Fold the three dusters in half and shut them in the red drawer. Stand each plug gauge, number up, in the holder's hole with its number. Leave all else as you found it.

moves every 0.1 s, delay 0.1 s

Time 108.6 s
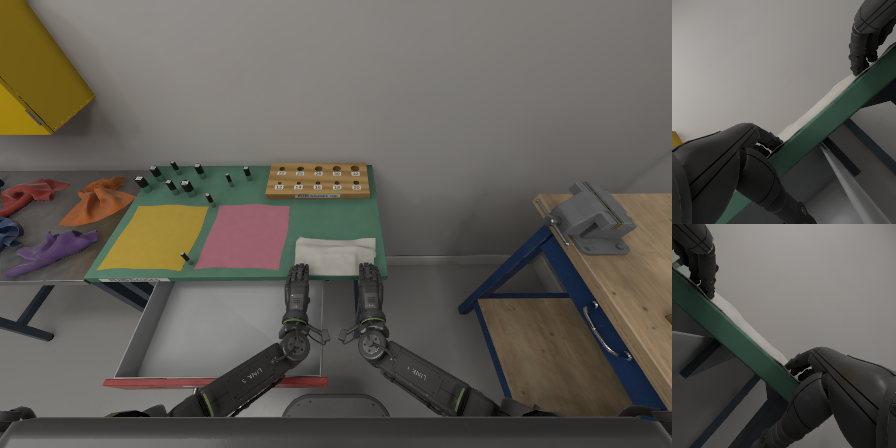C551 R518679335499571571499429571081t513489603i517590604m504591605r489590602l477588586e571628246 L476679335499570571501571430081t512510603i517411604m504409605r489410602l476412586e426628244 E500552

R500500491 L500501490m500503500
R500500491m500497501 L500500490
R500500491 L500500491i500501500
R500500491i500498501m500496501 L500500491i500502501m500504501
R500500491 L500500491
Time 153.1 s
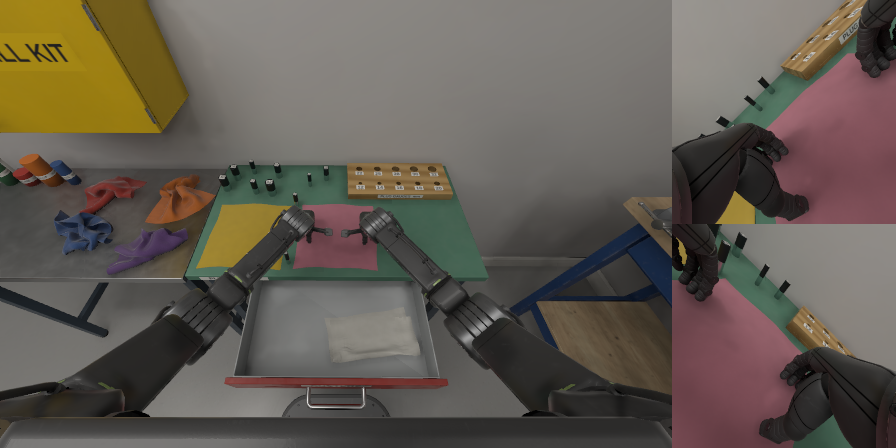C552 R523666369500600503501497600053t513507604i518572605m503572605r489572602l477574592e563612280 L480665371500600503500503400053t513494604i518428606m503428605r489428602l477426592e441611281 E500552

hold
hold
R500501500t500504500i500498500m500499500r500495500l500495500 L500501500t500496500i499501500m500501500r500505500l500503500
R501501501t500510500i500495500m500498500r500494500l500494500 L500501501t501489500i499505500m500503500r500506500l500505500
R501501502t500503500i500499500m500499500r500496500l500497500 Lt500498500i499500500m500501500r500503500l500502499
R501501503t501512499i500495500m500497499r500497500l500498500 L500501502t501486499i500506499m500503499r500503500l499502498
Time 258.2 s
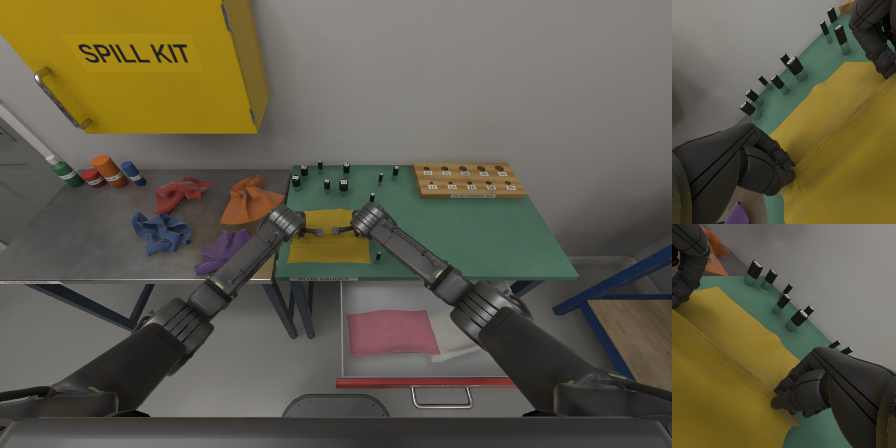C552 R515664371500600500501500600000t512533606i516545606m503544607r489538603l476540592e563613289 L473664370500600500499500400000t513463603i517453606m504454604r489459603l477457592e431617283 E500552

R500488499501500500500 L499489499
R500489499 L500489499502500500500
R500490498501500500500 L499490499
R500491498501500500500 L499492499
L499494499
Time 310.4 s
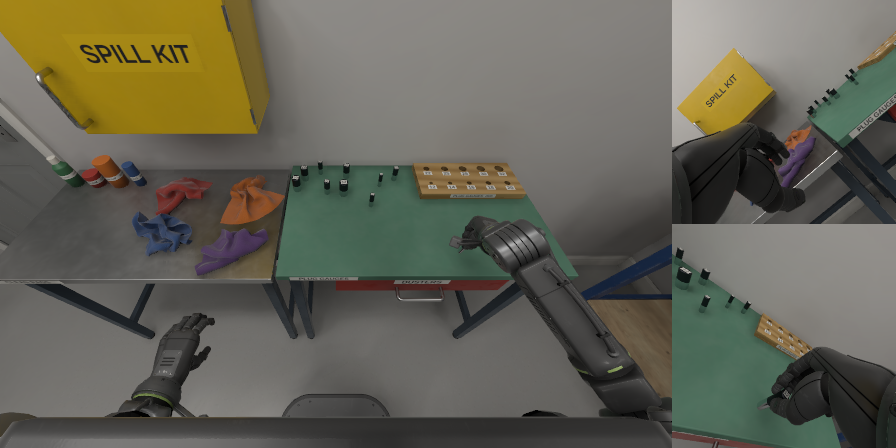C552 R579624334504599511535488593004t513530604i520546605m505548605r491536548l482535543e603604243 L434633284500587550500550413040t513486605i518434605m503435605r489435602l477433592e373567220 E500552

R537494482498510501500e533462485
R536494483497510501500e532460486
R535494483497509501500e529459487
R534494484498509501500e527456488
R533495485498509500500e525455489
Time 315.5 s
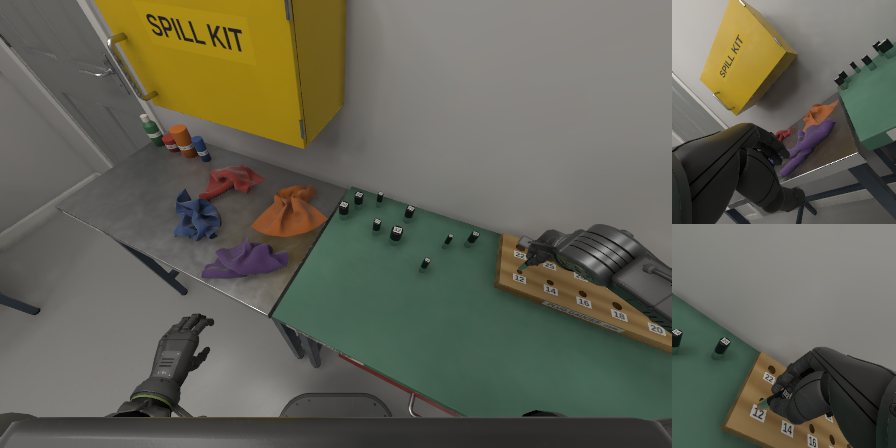C552 R606623327503600504558495581004t512530604i520546606m505548605r492536547l482535542e624573235 L433636288499587549500549413040t513486605i518434605m503435605r489435602l477433592e372569224 E500552

hold
hold
hold
hold
hold
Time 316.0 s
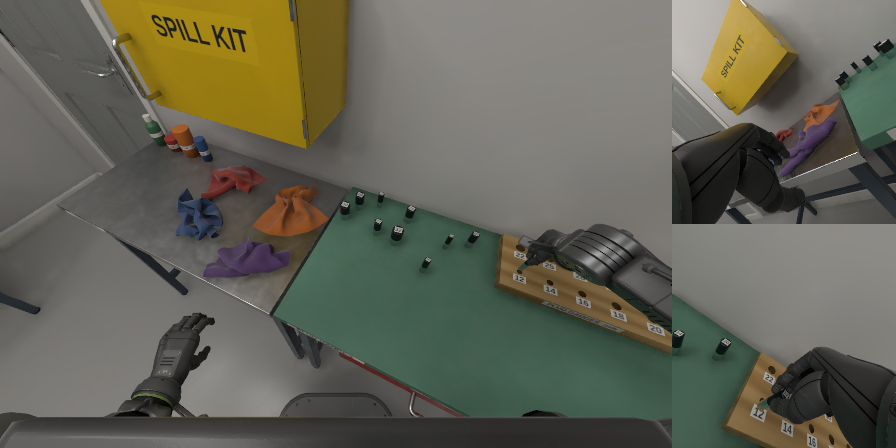C552 R604620322503600504559495580004t512530604i520546606m505548605r492536547l482536542e621571233 L430633287500587550499550413040t513486605i518434605m503435605r489435602l477433592e369567223 E500552

hold
hold
E492497
E469490
E435481
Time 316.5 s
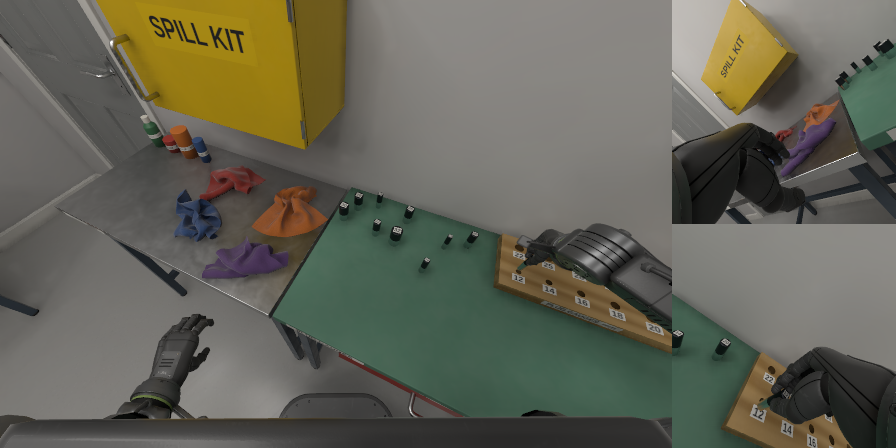C552 R604620323503600504559495581004t512530604i520546606m505548605r492536547l482536542e621571233 L430633286500587550500550413040t513486605i518434605m503435605r489435602l477433592e369567223 E499552

E403471
E382465
E381464
E398469
E431479
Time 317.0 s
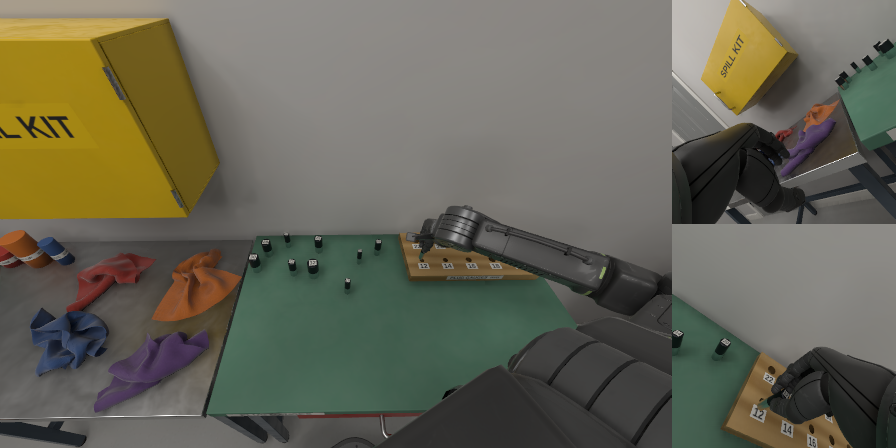C545 R557628355501600505518495598004t512530604i520546606m505548605r492536547l482536542e612578282 L417640247479587545537550422040t513486605i518434605m503435605r489435602l477433592e389574163 E470543

hold
hold
hold
hold
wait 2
R501501502
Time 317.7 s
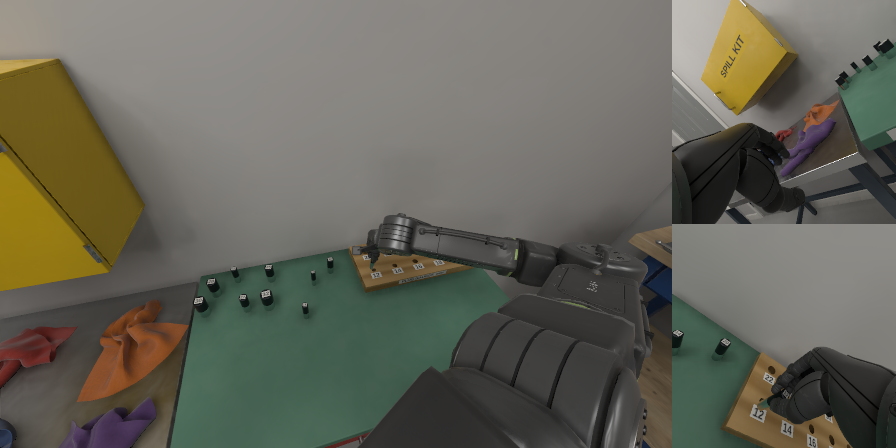C540 R525629368500600505492495600004t512530604i520546606m505548605r492536547l482536542e596579311 L417642228468587538556550434040t513486605i518434605m503435605r489435602l477433592e412575140 E460540

R503502506
R504503509499500499500
R505504511
R506505512
R506506514500501499500
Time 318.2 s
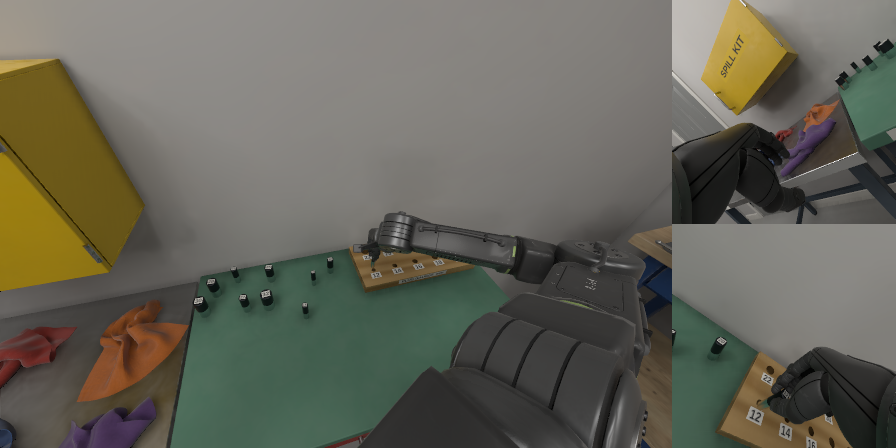C540 R526630371500600504492496600004t512530604i520546606m505548605r492536547l482536542e596578312 L417642228468587538556550434040t513486605i518434605m503435605r489435602l477433592e412575140 E460540

R507506514500501499500
R506507514
R505508512
R504511509499500499500
R503512505
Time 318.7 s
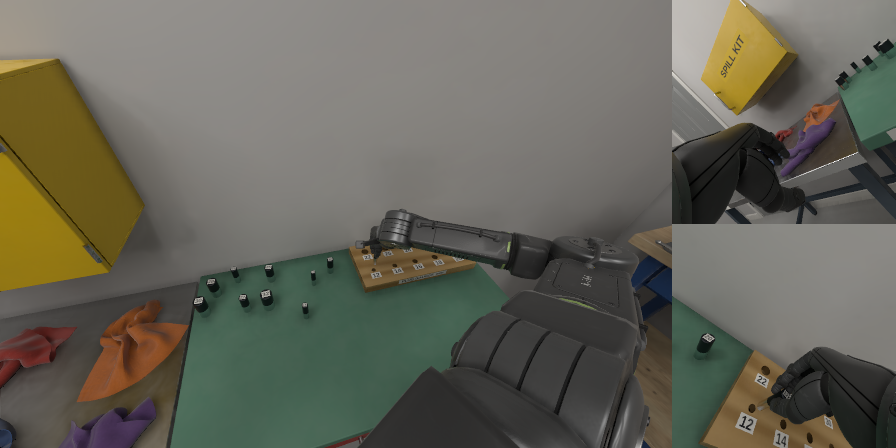C540 R527629378501600504494497600004t512530604i520546606m505548605r492536547l482536542e592574314 L413638230468587538555550433040t513486605i518434605m503435605r489435602l477433592e407572142 E460540

R501513502e497504502
R500513500e498505500
R500512499
R500508500
hold
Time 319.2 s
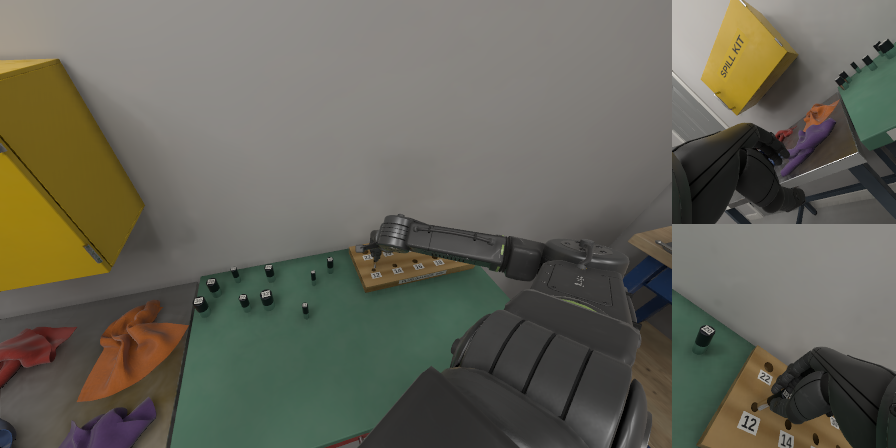C540 R527634379502600503494497600004t512530604i520546606m505548605r492536547l482536542e591576314 L413638230468587538555550433040t513486605i518434605m503435605r489435602l477433592e407572142 E460540

hold
R500500499
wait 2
R500501499
R500502500
R500504500
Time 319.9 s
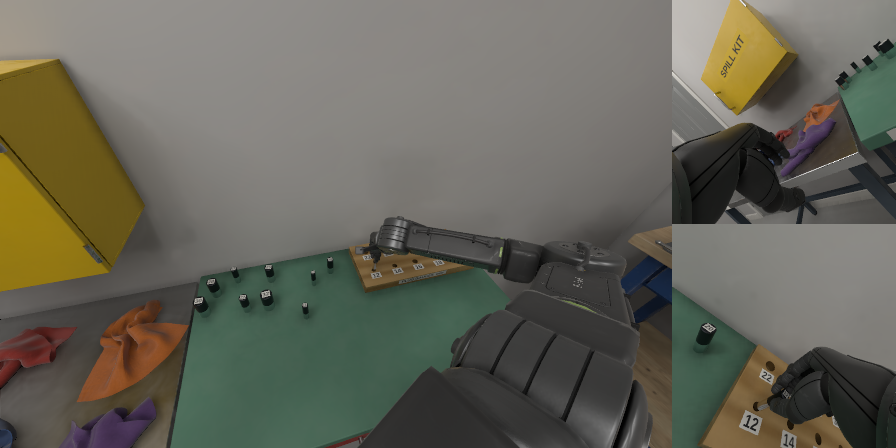C540 R527635379502600503494497600004t512530604i520546606m505548605r492536547l482536542e591577314 L413638230468587538555550433040t513486605i518434605m503435605r489435602l477433592e407572142 E460540

R500505501
R500505501
R500505501
hold
hold
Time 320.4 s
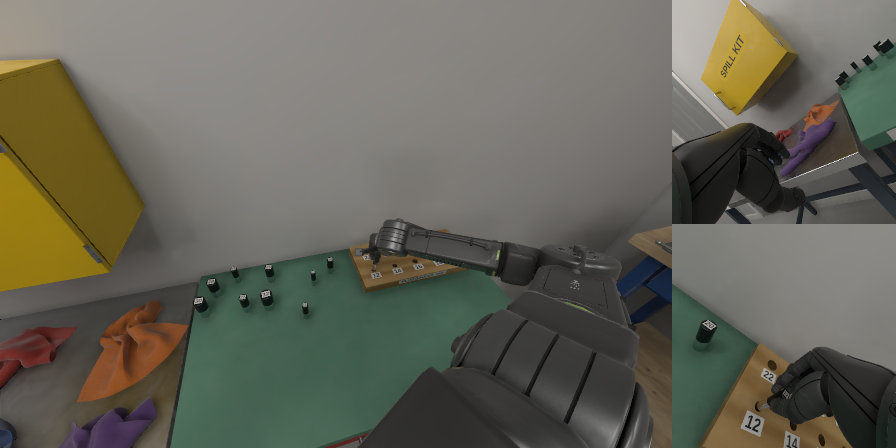C540 R527637379502600503494497600004t512530604i520546606m505548605r492536547l482536542e590579314 L413638230468587538555550433040t513486605i518434605m503435605r489435602l477433592e407572142 E460540

hold
hold
hold
R500500499
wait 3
R500501499
hold
R501502499
R501503500
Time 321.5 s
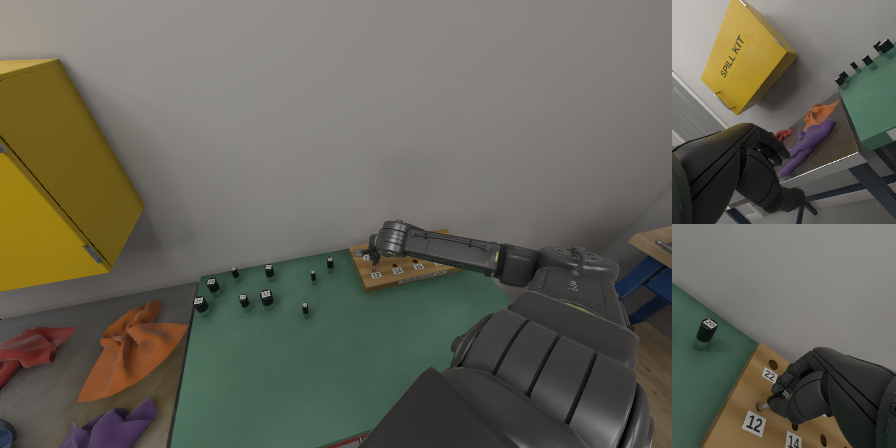C540 R527638379502600503494497600004t512530604i520546606m505548605r492536547l482536542e590579314 L413638230468587538555550433040t513486605i518434605m503435605r489435602l477433592e407572142 E460540

R501503500
R500503500
R500503499
R500503499
hold
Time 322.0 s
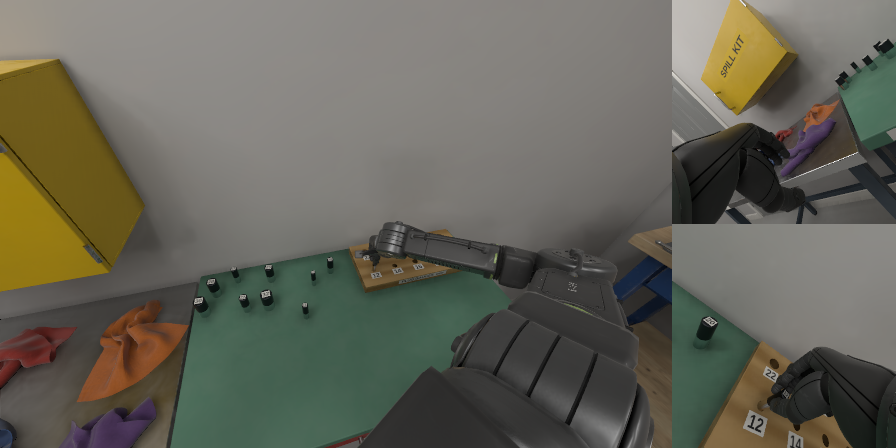C540 R527639380502600503494497600004t512530604i520546606m505548605r492536547l482536542e590580314 L413638230468587538555550433040t513486605i518434605m503435605r489435602l477433592e407572142 E460540

hold
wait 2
R500500499
R500502499
R500503499
R500504499
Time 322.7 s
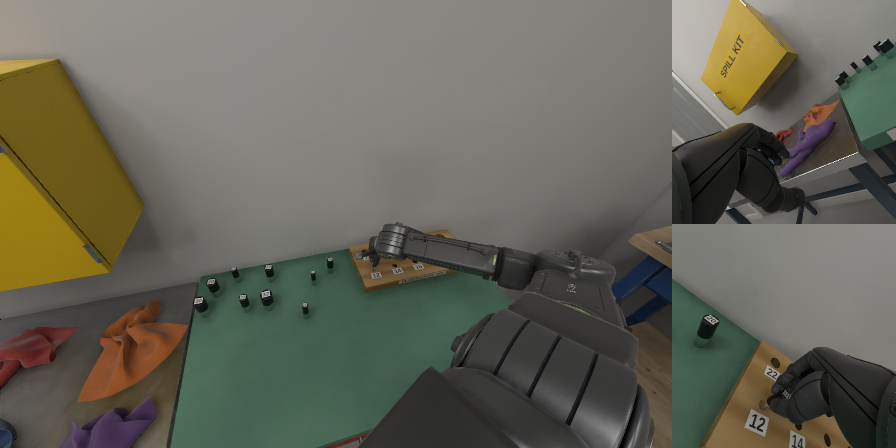C540 R527640379502600503494497600004t512530604i520546606m505548605r492536547l482536542e589581313 L413638230468587538555550433040t513486605i518434605m503435605r489435602l477433592e407572142 E460540

R500504499
R500505499
R500505499
R500505499
R500504499
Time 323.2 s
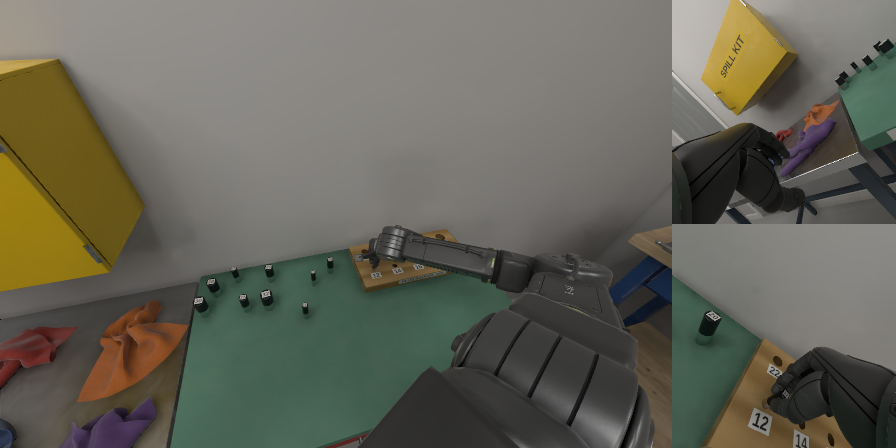C540 R527642379502600503494497600004t512530604i520546606m505548605r492536547l482536542e589582313 L413638230468587538555550433040t513486605i518434605m503435605r489435602l477433592e407572142 E460540

R501504500
hold
hold
R500501499t500509497
hold
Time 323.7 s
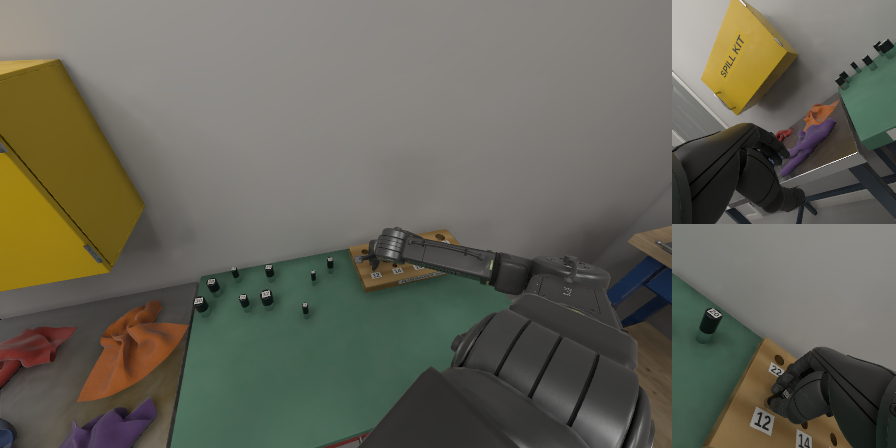C540 R529647378502600503493497600004t512530604i520546606m505548605r492536547l482536542e591587313 L417642228468587538556550434040t513486605i518434605m503435605r489435602l477433592e412576140 E460540

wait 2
Rt500507498i499497499m500497499
Rt500502500i500499500m500499500
Rt500499500i500501500m500501500
Rt500499500i500501500m500501500
Rt500498500i500502500m500502500
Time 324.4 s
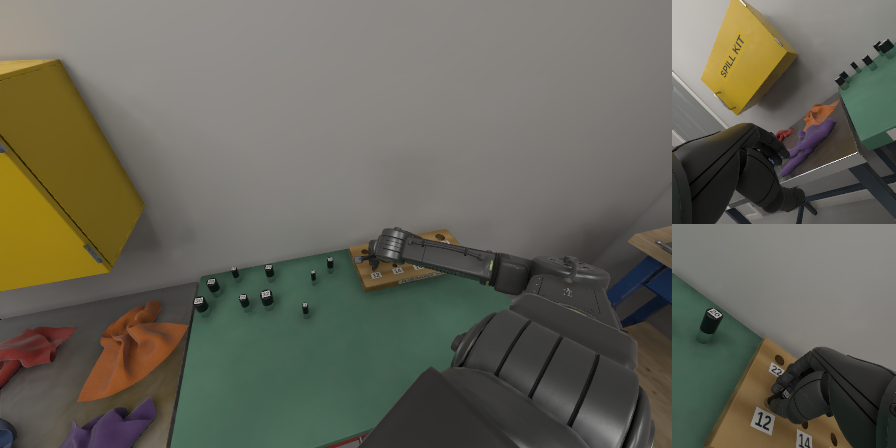C540 R529647378502600503493497600007t512529605i520547606m505549606r492536547l482536542e591587313 L417642228468587538556550434040t513486605i518434605m503435605r489435602l477433592e412576140 E460540

Rt500498500i500503500m500502500
Rt500494500i500507500m500506500r500499501l500499501
Rt500492500i500511500m500509500l501497502
Rm500507500r500498505l500499503
Rr500499503l501499505
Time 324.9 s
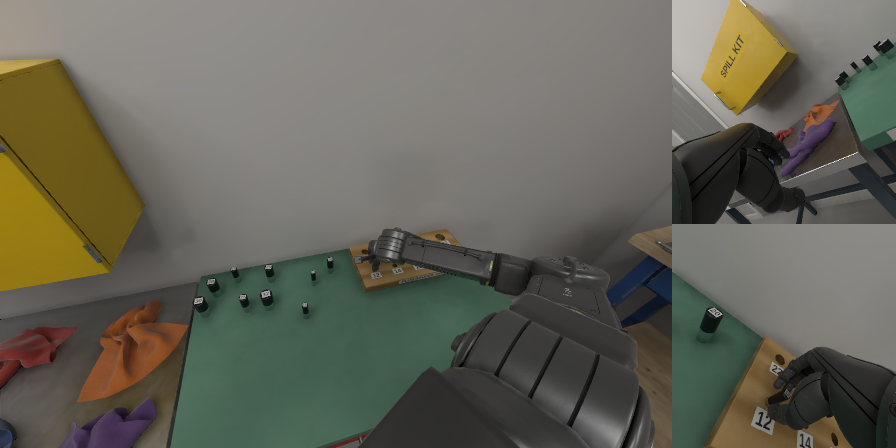C540 R529648378502600503493497600022t512522605i520556606m505557605r492535548l482534544e591588312 L417642228468587538556550434040t513486605i518434605m503435605r489435602l477433592e412576140 E460540

Rr500501504
Rr500500504l500500503
Rt501500500r500499504
Rl500500501
Rl500500501
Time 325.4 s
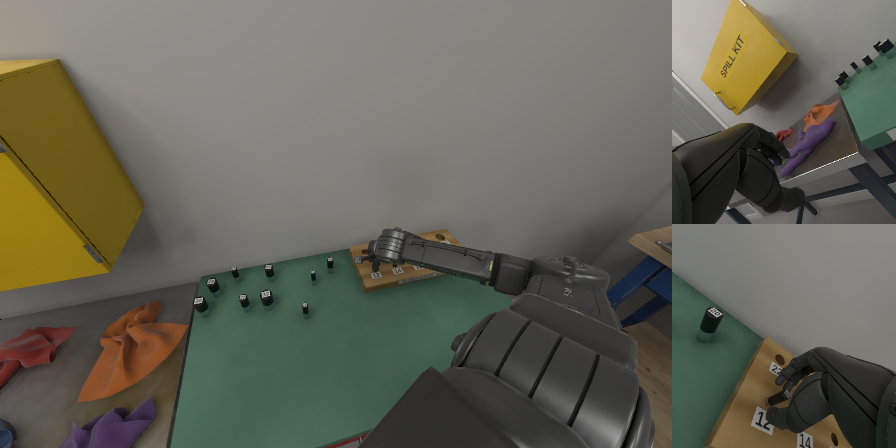C540 R527644379502600503494497600027t513520605i520559606m505559606r492534555l482533549e589584313 L413638230468587538555550433040t513486605i518434605m503435605r489435602l477433592e407572142 E460540

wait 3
R500489499
R500479499
R499470500
R496468500t500498500i500501500m500502500
R487471501500497500500t500495500i500505500m500505500
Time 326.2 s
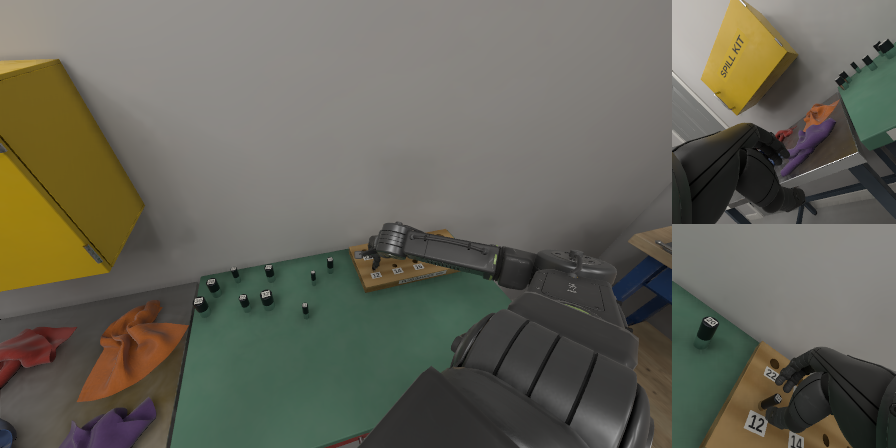C540 R527638379502600503494497600027t513520605i520559606m505559606r492534555l482533549e590581313 L413638230468587538555550433040t513486605i518434605m503435605r489435602l477433592e407572142 E460540

R477477502499495501500t500495500
R467486503499492501500
R459493504499490501500
R453497505499488501500
R450498505499488501500
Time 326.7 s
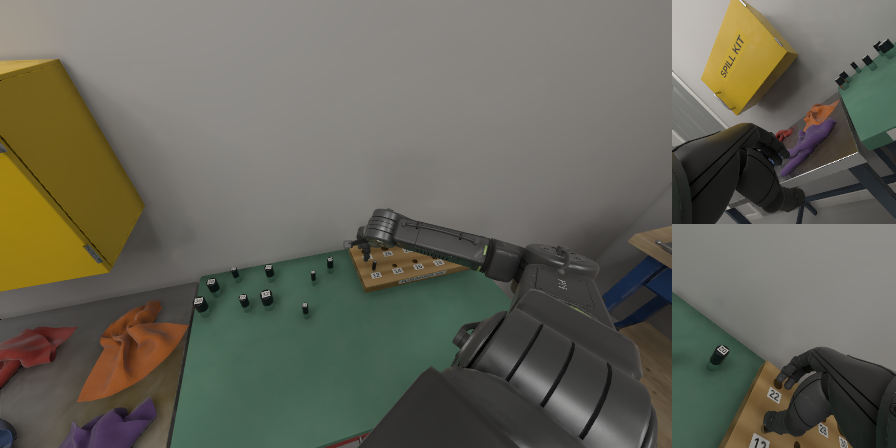C540 R519635379501600502485498599036t513515605i520564606m505564606r492534555l482533549e588585317 L417642228468587538556550434040t513486605i518434605m503435605r489435602l477433592e412576140 E460540

R449498504499488501500
R450499504499488501500
R456502503499489501500
R463506503500491501500
R475513502500494501500
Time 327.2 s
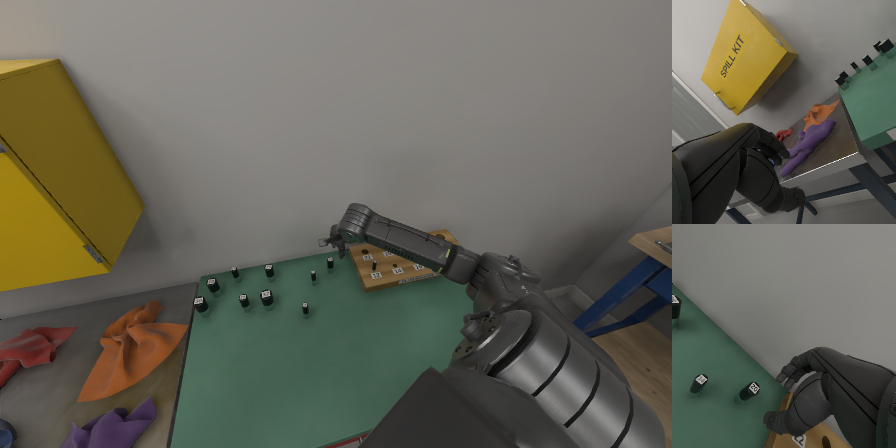C540 R499632383501600500472500596037t513515605i520564606m505564606r492534555l482533549e572592322 L413638230468587538555550433040t513486605i518434605m503435605r489435602l477433592e407572142 E460540

R486519501
R495518499
hold
R500505499
hold
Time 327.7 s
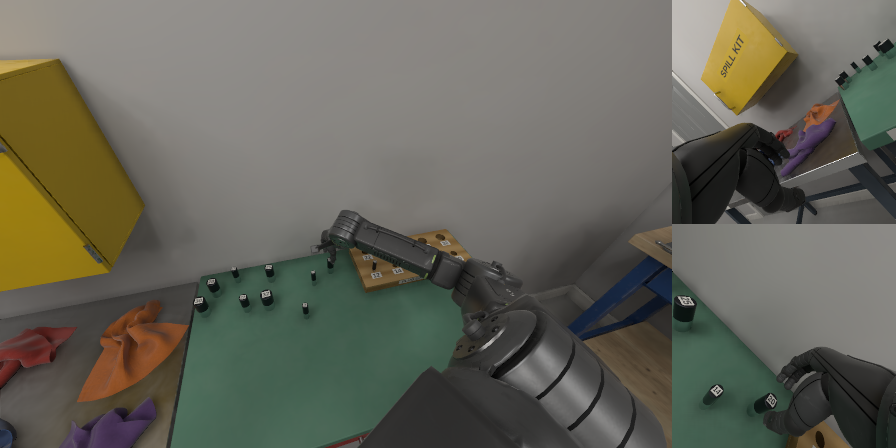C540 R494637383500600500468500595037t513515605i520564606m505564606r492534555l482533549e567596322 L413638230468587538555550433040t513486605i518434605m503435605r489435602l477433592e407572142 E460540

hold
hold
R501502499t500503500i500497500m500497500l501499501
R501506499t500506499i500496499m500497499l501499500
R501510500t500502500i500497500m500498500l501500501
R501512500i500499500
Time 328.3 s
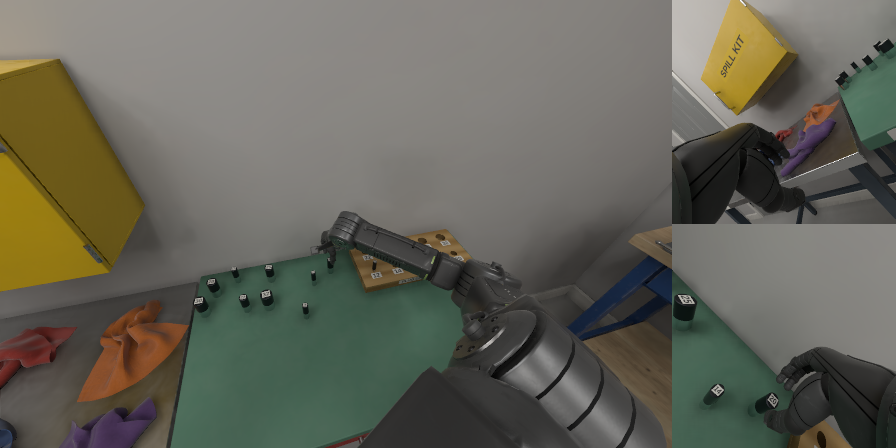C540 R494638383500600500468500595032t513517604i520562606m505562605r492534555l482533550e567597322 L413638230468587538555550433040t513486605i518434605m503435605r489435602l477433592e407572142 E460540

R501514500
R501514500
R501513500
R501511500
R501508500
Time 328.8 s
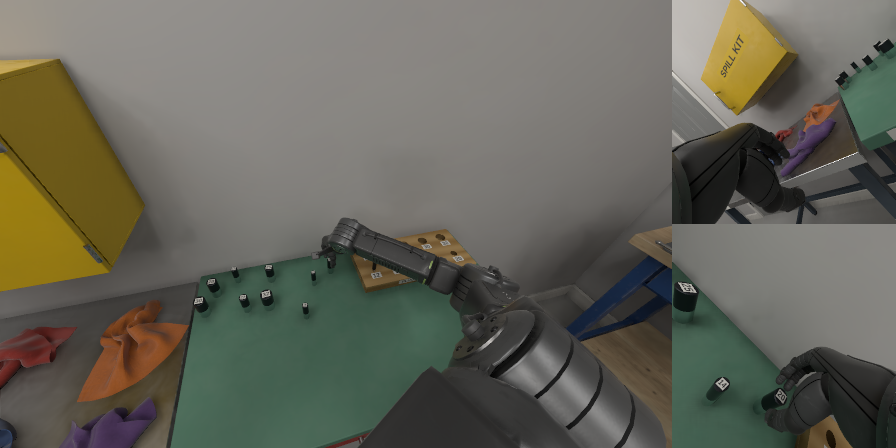C540 R494643383500600500468500595031t513518605i520561606m505561605r492534555l482533550e566598321 L413638230468587538555550433040t513486605i518434605m503435605r489435602l477433592e407572142 E460540

hold
hold
hold
hold
Rt500503500i500496500m500497500
Rt500505500i500494500m500495500
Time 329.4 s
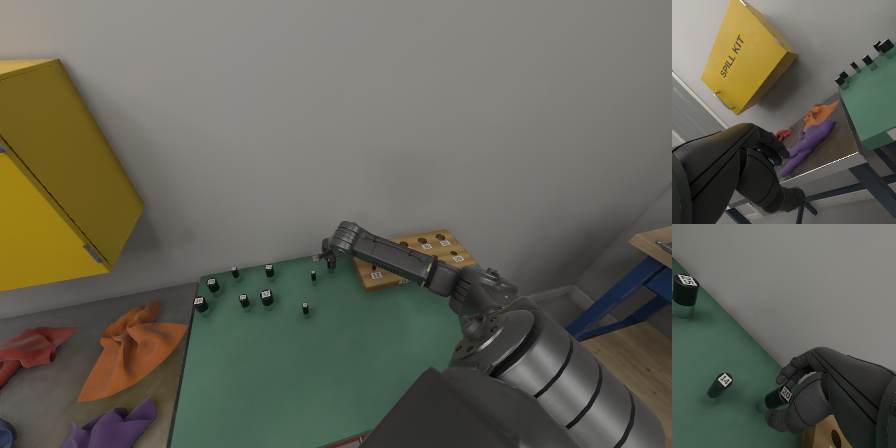C540 R494646384500600500468500595031t513518605i520561606m505561606r492534555l482533550e566599321 L413638230468587538555550433040t513486605i518434605m503435605r489435602l477433592e407572142 E460540

Rt500505500i500494500m500495500
Rt500505500i500493500m500494500
Rt500504500i500493500m500494500
Rt500504500i500493500m500494500
Rt500501500i500498500m500494500
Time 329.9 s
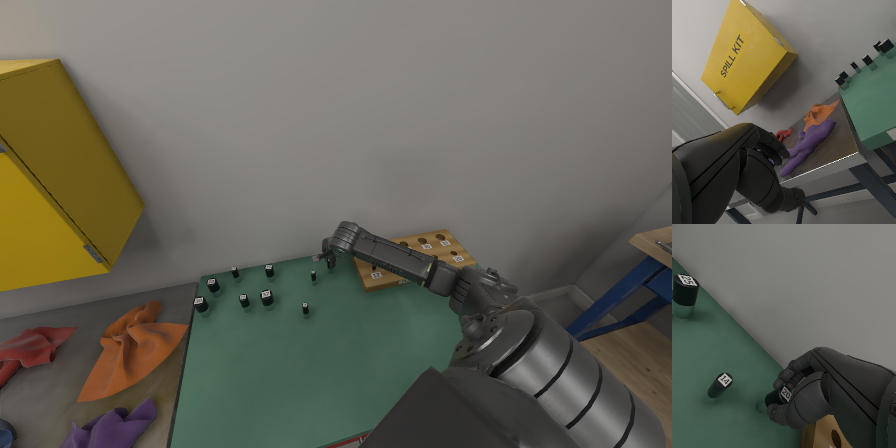C540 R494646384500600500468500595018t513523605i520553606m505555606r492534555l482533550e566599321 L413638230468587538555550433040t513486605i518434605m503435605r489435602l477433592e407572142 E460540

Rt500504499i499497499m500498499
Rt501509497i499495498m500498498r500500499l500500498
Rt501510497r500500497
Rm500497498
Rl500500498
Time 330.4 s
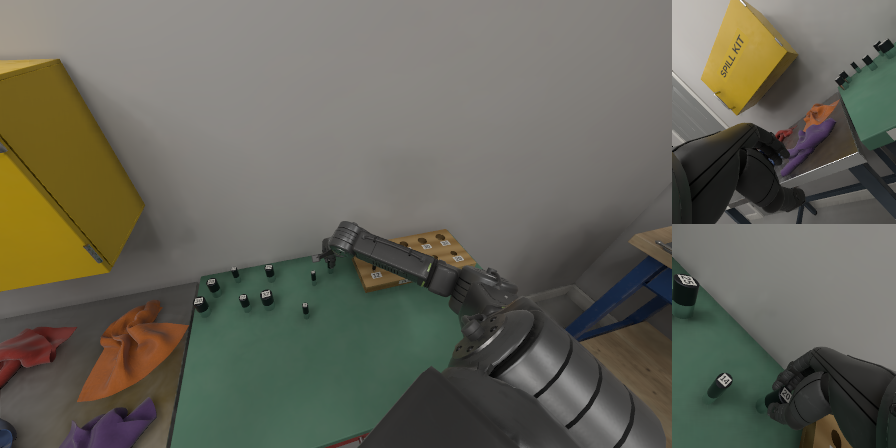C540 R494646384500600500468500595014t513525604i520550606m505552605r492534554l482533549e566599320 L413638230468587538555550433040t513486605i518434605m503435605r489435602l477433592e407572142 E460540

Rm500496498r500500498
Ri499494498r500500498l501500498
Rr500500498l501500498
Rt501509498r500500498
Rr500500498l500500498
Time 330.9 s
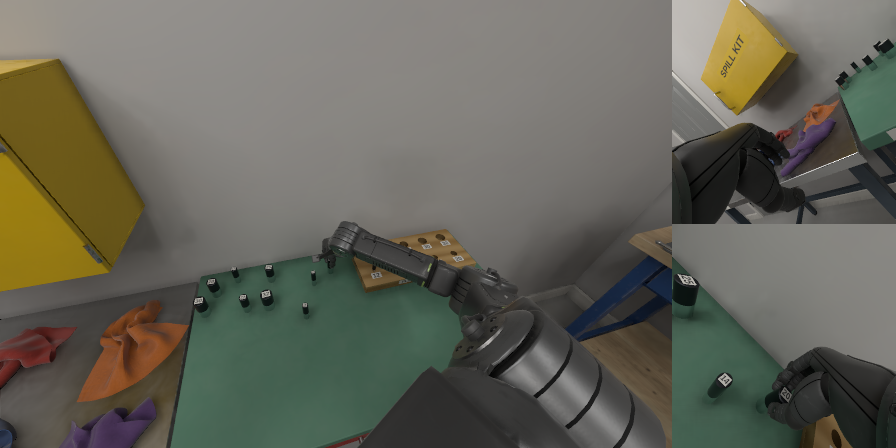C540 R494646384500600500468500595014t513525604i521550606m505552605r492533550l483533546e566599320 L413638230468587538555550433040t513486605i518434605m503435605r489435602l477433592e407572142 E460540

R501497499r500501498
R501490499t501510497i498494498l500500498
R501482499l500501499
R500474499m500496499r500501499l500501499
R500469499
R500466499t501511497l500501499
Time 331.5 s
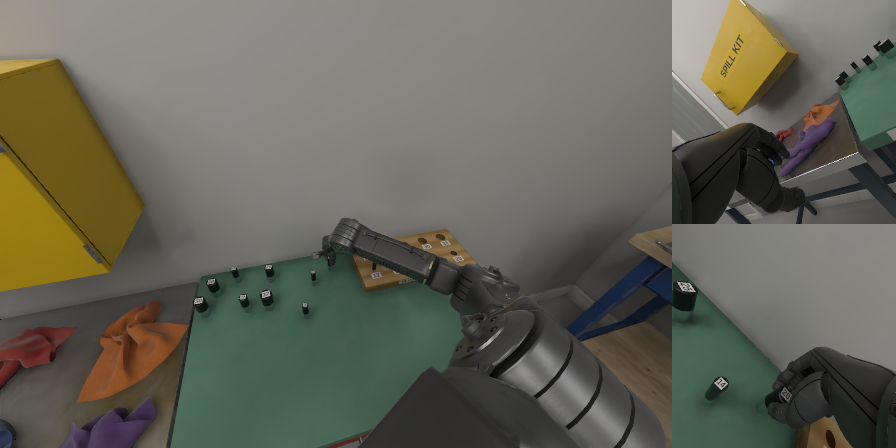C540 R494642383500600500468500595014t513525604i520550606m505552605r492534548l482534544e566598321 L413638230468587538555550433040t513486605i518434605m503435605r489435602l477433592e407572142 E460540

R502465499i499493498m500495498r499501499
R505466500e507483509
R509468501e511478510
R515473501500502500500e516473509
R522479502500505500500e519474505
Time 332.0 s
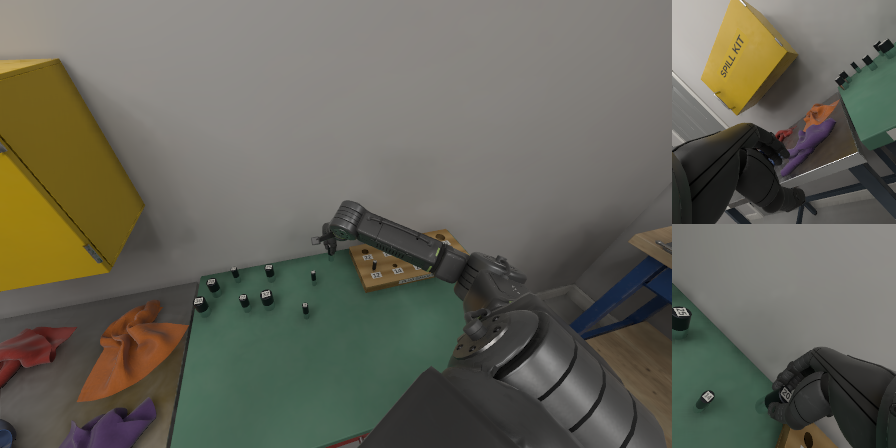C540 R495630384500600500468500595013t513525604i521550606m505552605r491536547l482535543e568593324 L413638230468587538555550433040t513486605i518434605m503435605r489435602l477433592e407572142 E460540

R530486503500507500500e523475500
R537492504500509500500
R542496505499510500500
R545497505500510500500
R547498506500510500500
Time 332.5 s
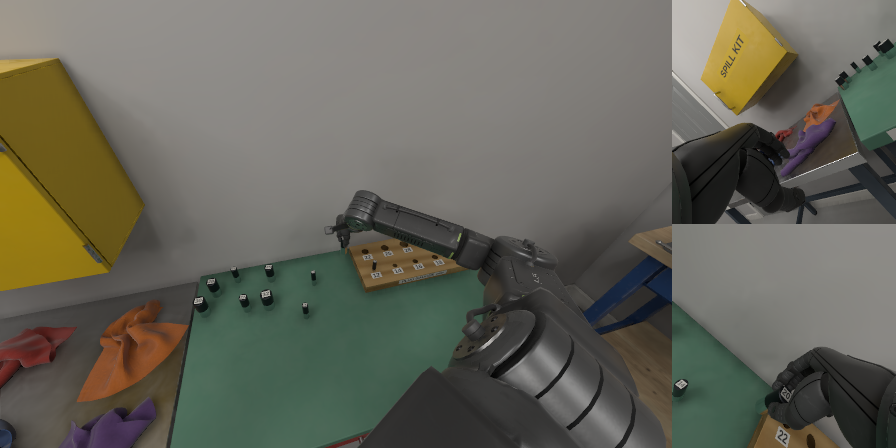C540 R506624385500600500476500597013t513525604i521550606m505552605r491536547l482535543e577583324 L413638230468587538555550433040t513486605i518434605m503435605r489435602l477433592e407571142 E460540

R548499506500510500500
R549499506500511499500
R550498506500511499500
R550498506500511499500
R548498506500511500500e501409507
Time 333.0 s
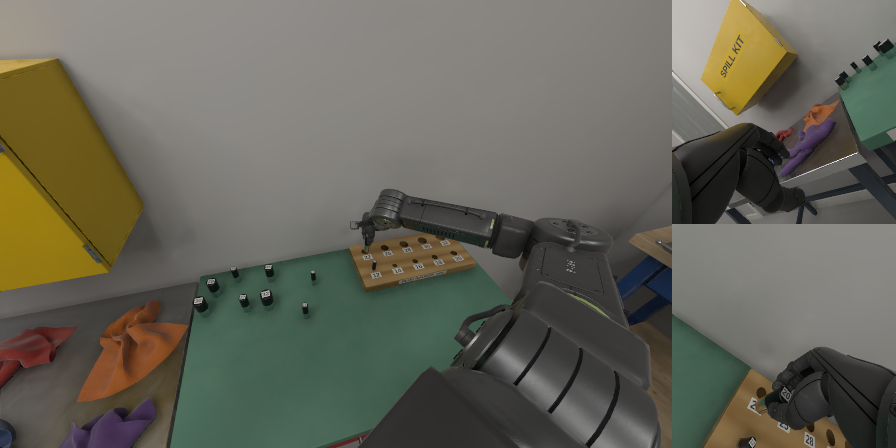C540 R524625388500600500490500599013t513525604i521550606m505552605r491536547l482535543e588569321 L413638230468587538555550433040t513486605i518434605m503435605r489435602l477433592e407572142 E460540

R547498505499510500500
R548497505499511500500
R551497506499511500500
R553497506500512499500
R553497506500512499500
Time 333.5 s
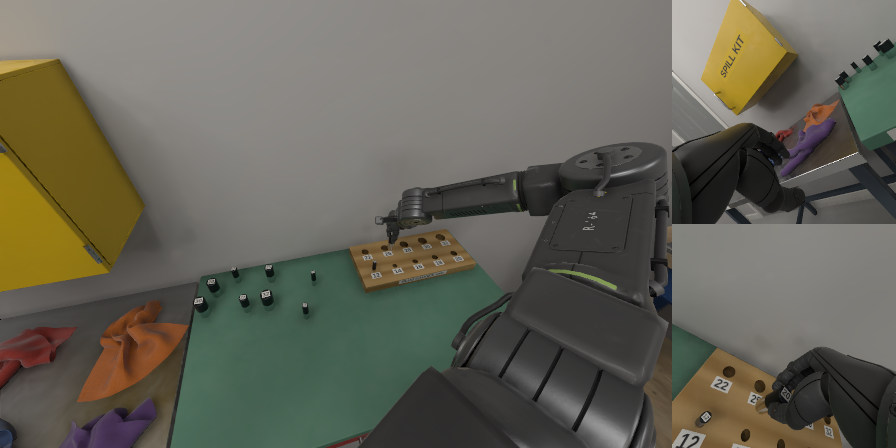C540 R542625390499600500504500600013t513525604i521550606m505552605r491536547l482535543e587540322 L413638230468587538555550433040t513486605i518434605m503435605r489435602l477433592e407572142 E460540

R552498506500511499500
R551498506500511499500
R549498506500511500500
R548498505500511500500
R547498506500511500500
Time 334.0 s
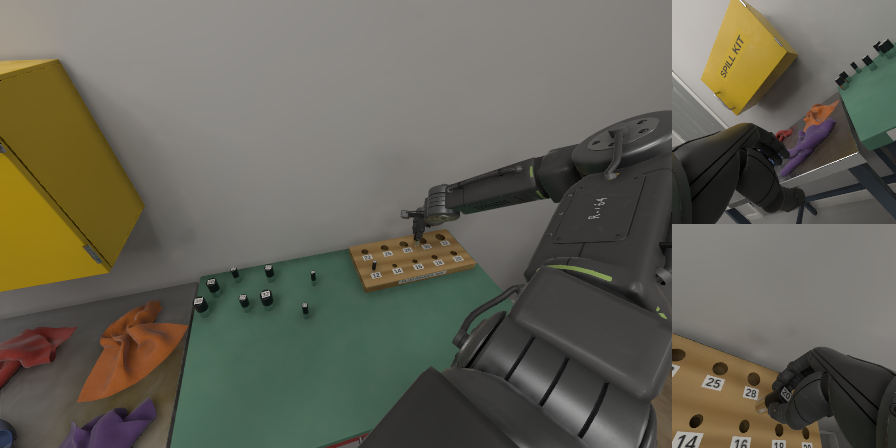C540 R561625393500600499518501598013t513525604i521550606m505552605r491536547l482535543e587532320 L413638230468587538555550433040t513486605i518434605m503435605r489435602l477433592e407572142 E460540

R547498505500510499500
R546499505500510499500
R544498505500510499500t502511497i498493497m500496498r500501500e496495501
R543498505500510499500
R541499505500509500500
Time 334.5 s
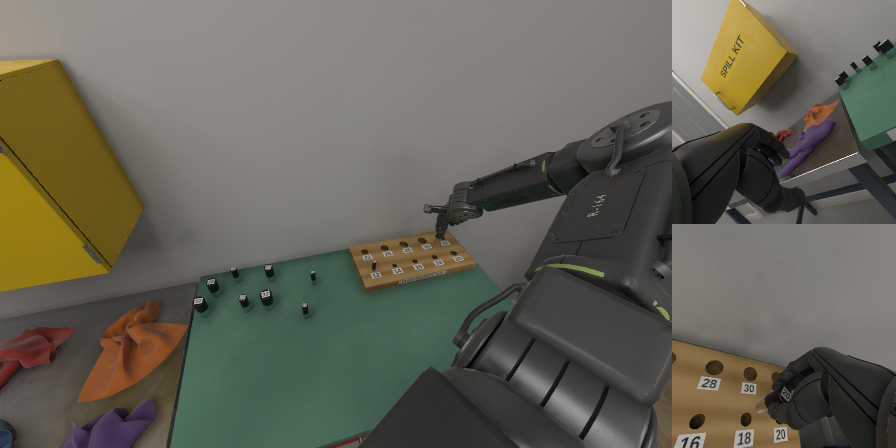C540 R577625395499600499530501595013t513525604i521550606m505552605r491536547l482535543e587530319 L413638230468587538555550433040t513486605i518434605m503435605r489435602l477433592e407572142 E460540

R538500505500509500500
R532505504500507500500
R525511502500506499500
R516518501
R509523500
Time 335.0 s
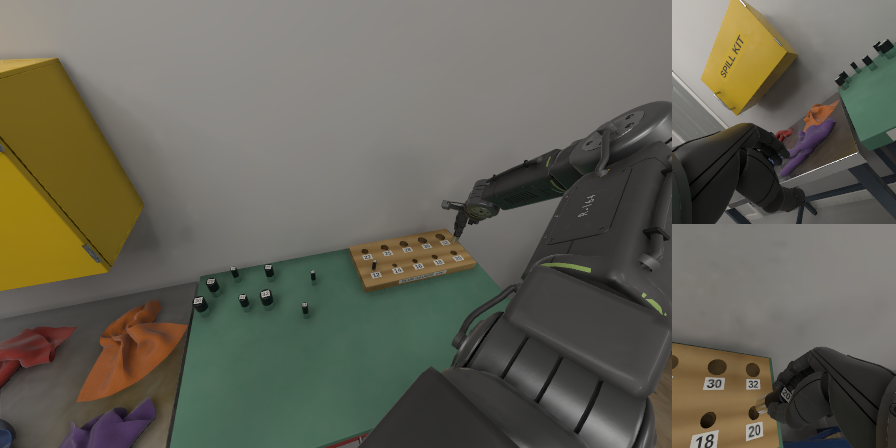C540 R592626397499600499541502591013t513525604i520550606m505552605r491536547l482535543e586531320 L413637230468587538555550433040t513486605i518434605m503435605r489435602l477433592e406571142 E460540

R504527500
R502527499
R501520499
hold
hold
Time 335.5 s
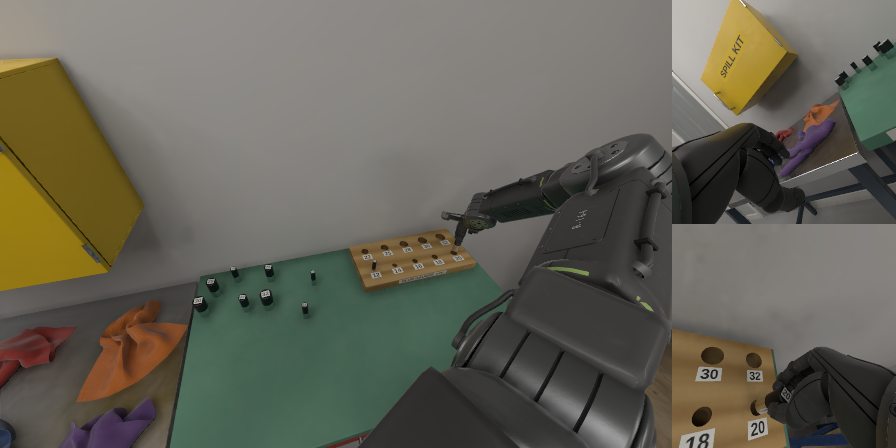C540 R595635397500600498543501590013t513525604i520550606m505552605r491536547l482535543e588540321 L413637230468587538555550433040t513486605i518434605m503435605r489435602l477433592e406571142 E460540

hold
hold
R499500499501500499500
R499502500
R499503500
